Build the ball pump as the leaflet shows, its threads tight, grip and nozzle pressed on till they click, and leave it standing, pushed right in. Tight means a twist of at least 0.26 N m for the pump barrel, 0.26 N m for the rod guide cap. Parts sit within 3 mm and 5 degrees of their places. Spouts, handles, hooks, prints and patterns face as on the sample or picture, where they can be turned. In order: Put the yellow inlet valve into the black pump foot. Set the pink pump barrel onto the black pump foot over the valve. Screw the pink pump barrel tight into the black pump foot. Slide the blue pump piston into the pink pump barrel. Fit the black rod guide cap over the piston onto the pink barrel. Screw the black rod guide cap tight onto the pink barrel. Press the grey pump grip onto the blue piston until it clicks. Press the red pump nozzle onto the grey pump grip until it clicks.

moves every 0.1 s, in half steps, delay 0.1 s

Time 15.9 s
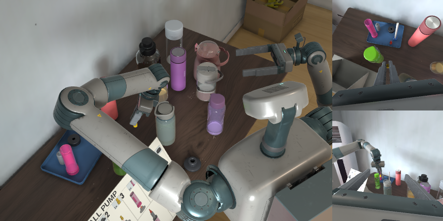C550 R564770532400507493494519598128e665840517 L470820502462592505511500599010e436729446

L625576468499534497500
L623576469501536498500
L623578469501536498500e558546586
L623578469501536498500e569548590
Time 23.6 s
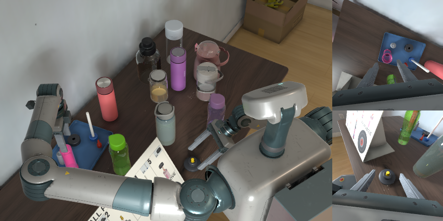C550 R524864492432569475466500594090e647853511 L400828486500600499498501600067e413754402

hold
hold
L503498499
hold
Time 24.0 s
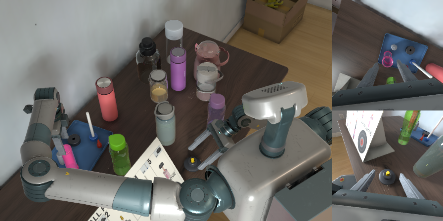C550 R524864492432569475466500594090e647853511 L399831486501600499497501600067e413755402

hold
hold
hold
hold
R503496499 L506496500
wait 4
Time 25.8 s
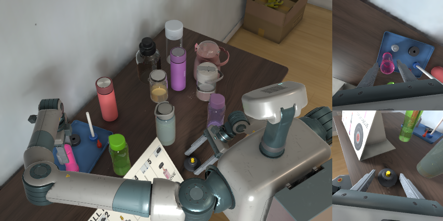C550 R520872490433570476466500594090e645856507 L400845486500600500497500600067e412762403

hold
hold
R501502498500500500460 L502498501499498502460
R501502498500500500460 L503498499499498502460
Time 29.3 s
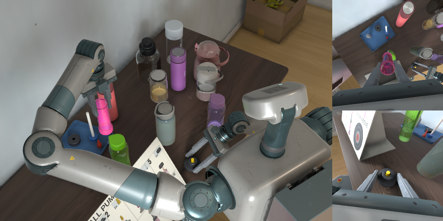C550 R520872490432570476466500594070e645856507 L447783489499600500581500558043e420731411

L644530509500550500500
L645540507499550497500
L643548506499550497500
L641556506499550497500e530506586
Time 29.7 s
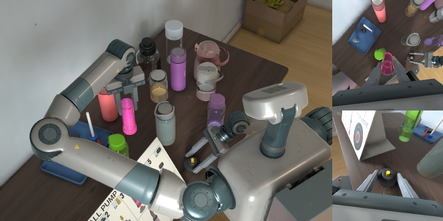C550 R520872490432570476466500594070e645856507 L470788491499600501594501533043e423731423

L636564506501548498500
L631574504501550498500
L623584501500550500500
L616594499500550500500
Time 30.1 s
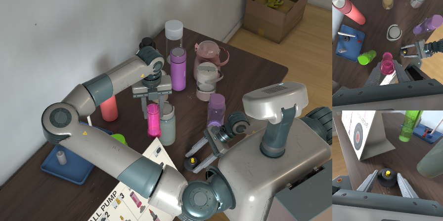C550 R520872490432570476466500594070e645856507 L491798492499600501600501506043e429733438

L610600498500548500500
L604608496499548497500e544558593
L599610497499548497500
L592606494501546498500
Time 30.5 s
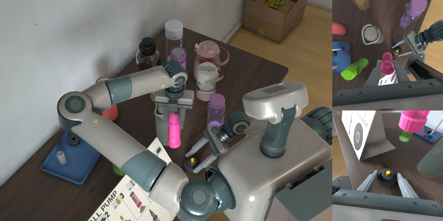C550 R520872490432569476466500594070e645856507 L508815492499600500598501479043e436741453

L581598494501542498500
L560582495500534500500
L536566496500526500500
L516540497500516500500
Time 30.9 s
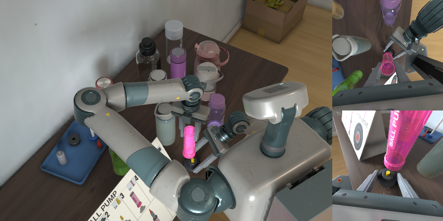C550 R520872490432569476466500594070e645856507 L521830492499600500591501458043e443751464

L505520498
hold
L501500498
hold
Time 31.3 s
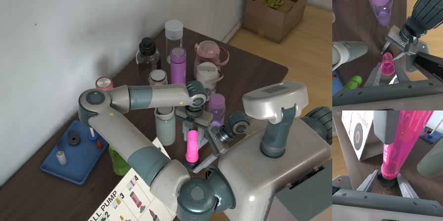C550 R520872490432569476466500594070e645856507 L522834492499600500588501453043e443753465

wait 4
L499498497
hold
hold
L500506496
L500514494
L500524494
L500528494
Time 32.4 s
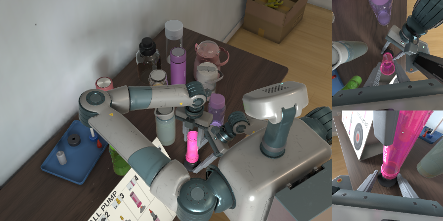C550 R520872490432569476466500594070e645856507 L522835491499600500588501453043e443754465

L501528496
L501528498
L501524498
L499522497
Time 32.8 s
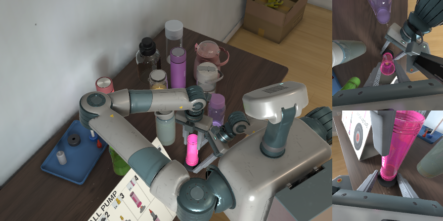C550 R520872490432569476466500594070e645856507 L522840491500600500588500453043e443758465

Le503506503
hold
L498502499
hold
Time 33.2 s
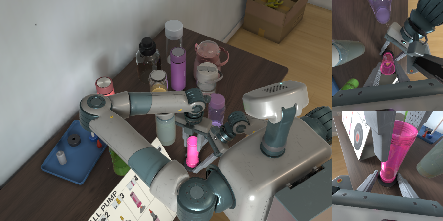C550 R520872491432569476466500594070e645855507 L522842491500600500588500453043e443759465

hold
hold
L499502497501516503500
L499504497501536503500
L499504497501576503500
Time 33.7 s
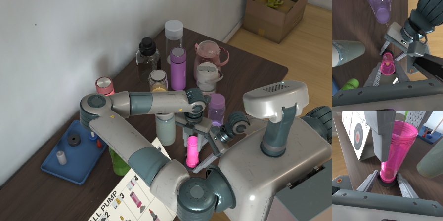C550 R520872491432569476466500594070e645855507 L522842491500600500587500450043e443759465

L498504499501610503500
L499504497501636503500e500494500
L499504497501648503500
L499504497501652503500
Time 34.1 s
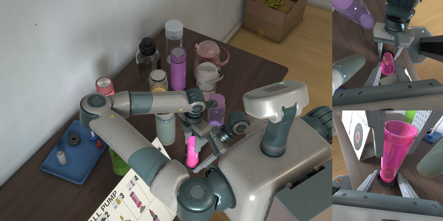C550 R520872491432569476466500594070e645856507 L522842491500600500546500411043e443758465

L499502497501654503500e500490500
L499502497499654502500
L499502497499654502500
L499502497499654502500e503496503
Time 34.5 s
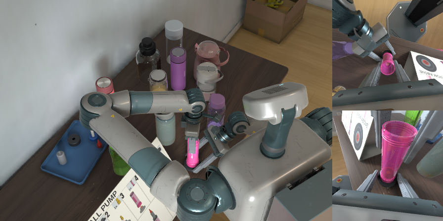C550 R520872491432569476466500594070e645857507 L522842491500600500465500406043e443757465

L500502496499654502500
L498502495499654502500e503492503
L498502495499652502500
L498502495499652502500
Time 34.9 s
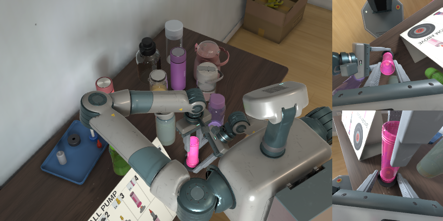C550 R520872491432569476466500594070e645856507 L522843491500600500407500464043e443756466

L498502495499652502500e504496501
L498502495499654502500
L498502495499646502500
L498502495499608502500
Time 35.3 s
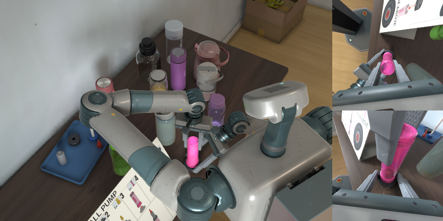C550 R520872491432569476466500594070e645856507 L522843491500600501410500544043e443755465

hold
hold
L497502497499508502500
hold
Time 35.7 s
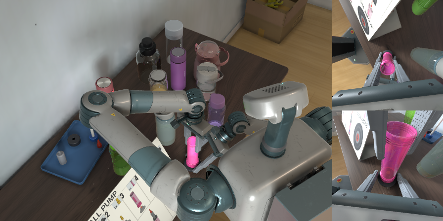C550 R520872491432569476466500594070e645856507 L522843491501600501432500573043e443755465

hold
hold
L499498497500500500500
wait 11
L499500497499484502513
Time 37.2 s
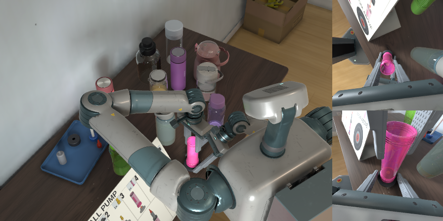C550 R520872491432569476466500594070e645856507 L522843491501600500432500574043e443755465

L497502497499464502500
L498502495499428502500
L499502497500396500500
L499500497500372500500e500504500
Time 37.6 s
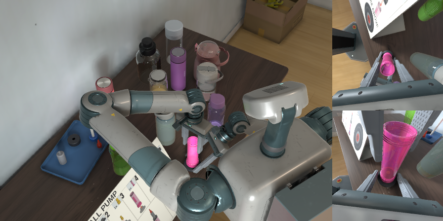C550 R520872491432569476466500594070e645856507 L522843491500600500413500549056e443756465

L499498497500362500500
L499498497500358500500
L501498498500356500500
L501500498502356501500e498504499
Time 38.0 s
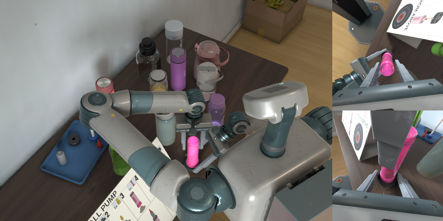C550 R520872491432569476466500594070e645856507 L522843491500600500403500475056e443757465

L501500498502356501500
L501500498502356501500
L501498498501356498500
L501498498501356498500e498508499
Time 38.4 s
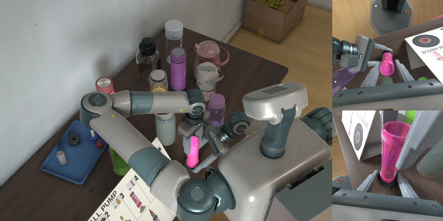C550 R520872491432569476466500594070e645857507 L522843491499600500450500413056e443758466

L501498498501356498500
L501498498500356500500
L501500498500356500500e500508500
L499498497502356501500
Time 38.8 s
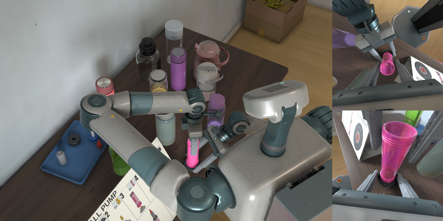C550 R520872491432569476466500594070e645855507 L522843491500600500517500401056e443759466

L499498497502356501500
L501498498503356499500
L501500498503356499500e495508496
L501500498501356498500
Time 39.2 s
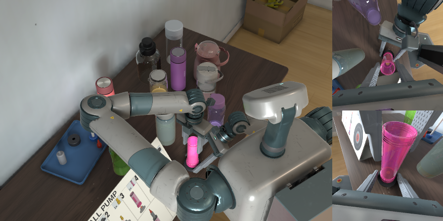C550 R520872491432569476466500594070e645856507 L522843491500600500587501451056e443761465

L501498498500356500500
L501498498500356500500
L501498498500356500500e498506499
L501500498502356501500
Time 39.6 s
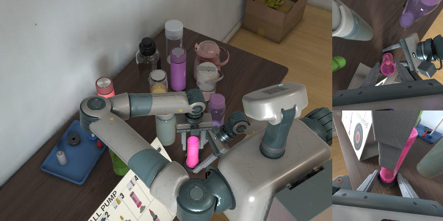C550 R520872491432569476466500594070e645857507 L522843491500600500598500519056e443761465

L499498497502356501500
L499500497502356501500
L501498498501364498500e495508496
L501500498501400498500
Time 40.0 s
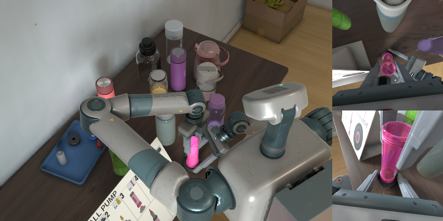C550 R520872491432569476466500594070e645857507 L522843491499600500548500588056e442763465

L501498498
L501498498500478500500
hold
hold
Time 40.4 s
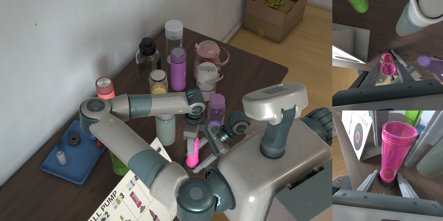C550 R520872491432569476466500594070e645857508 L522843491500600500525500597056e442763465

hold
L499500497500516500460
L499502497500536500460
L499502497500574500460
L500502496499606502490e501496503
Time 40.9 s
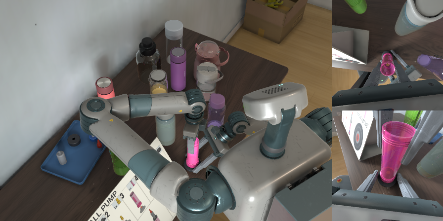C550 R520872490432569476466500594070e645857507 L522843491500600500535500594043e442763465

Re500492500 L500502496499630502490
L500502496499642502490
L500502496499646502500e500492500
L500502496499646502500
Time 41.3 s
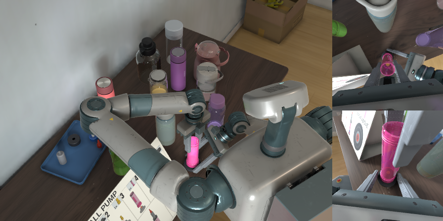C550 R520872490432569476466500594070e645856507 L522843491500600501586500551043e442762465

L498502495499646502500
L498502495499646502500e502492501
L498502495499646502500
L498502495499646504500
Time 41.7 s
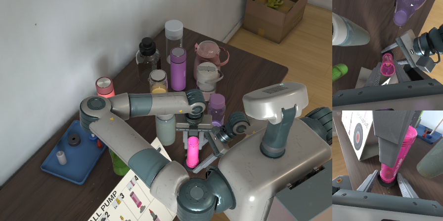C550 R520872490432569476466500594070e645856507 L522843491501600501596500474043e442760465

L497502497499646504500e503490503
L497502497499648504500
L495502496499648504500
L495500496500648504500e505490504
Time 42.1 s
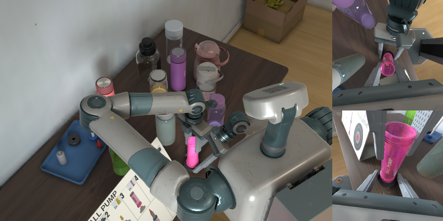C550 R520872490432569476466500594070e645856507 L523843491501600500548500412043e443759465

L495500496501646503500
L495500496501646503500
L494500498500646504500
L496500499500646504500e505490504
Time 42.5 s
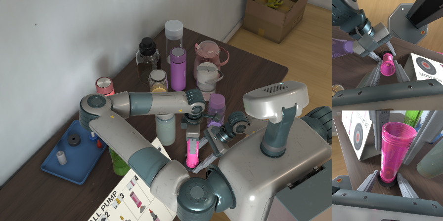C550 R520872490432569476466500594070e645855507 L522843491501600500471501404043e443759465

L496500499500646504500
L496500499501646503500
L496500499501646503500e504490501
L496500499501646503500
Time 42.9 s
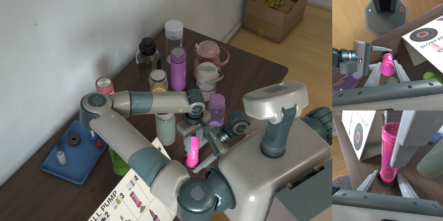C550 R520872490432569476466500594070e645856507 L522843491501600500411500454043e443757465

L496500499501646503500
L498500499501646503500e505490504
L498500499502646501500
L498500499502638501500
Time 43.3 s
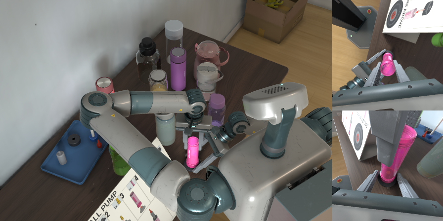C550 R520872490432569476466500594070e645857507 L522843491500600500403500523043e444757466

L498500499502602501500
hold
L500500500502524501500
hold
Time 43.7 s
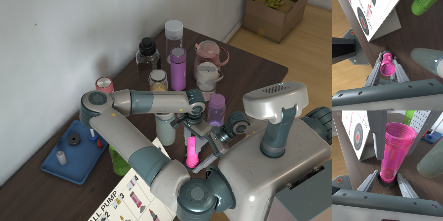C550 R520872490432569476466500594070e645856507 L522843491500600500435500576043e444756466

hold
hold
L499498497502484501514
L499498497502464501500
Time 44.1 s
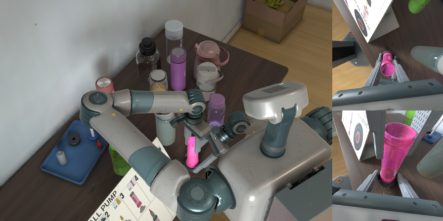C550 R520872490432569476466500594070e645856507 L522843491500600500436500577049e444756466

L499498497502428501500e502498501
L501498498500394500500
L501498498500370500500
L501500498501360498500e497506497
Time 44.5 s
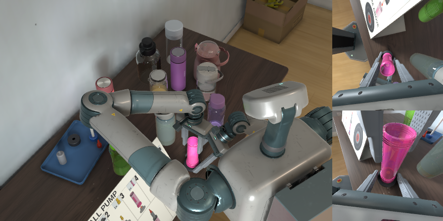C550 R520872490432569476466500594070e645856507 L522843491499600500411499546057e444756466

L501500498503356499500
L501500498503356499500
L501498498500354500500
L501498498500354500500e496504499
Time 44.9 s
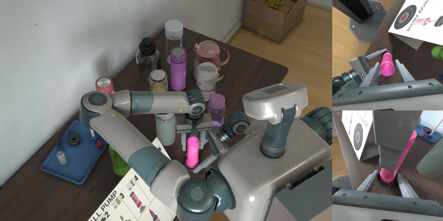C550 R520872490432569476466500594070e645856507 L522844491500600501402500479057e444757466

L501498498500354500500
L501498498500356500500
L501498498501356498500
L501500498503354499500
